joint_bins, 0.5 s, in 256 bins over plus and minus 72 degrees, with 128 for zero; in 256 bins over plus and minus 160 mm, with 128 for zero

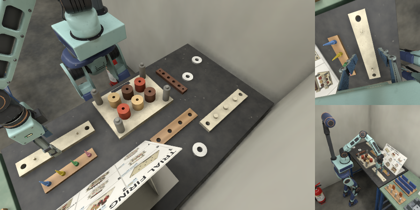R joints 17 46 -44 103 41 47 14, 352 -376 58, 0 -1 -100, -100 8 0, 78. Torso joints 404. Base. Camera 751 -252 628, -38 39 -84, 69 73 3

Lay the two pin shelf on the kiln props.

131 133 132 128 132 123 126 144 128 128 128 128
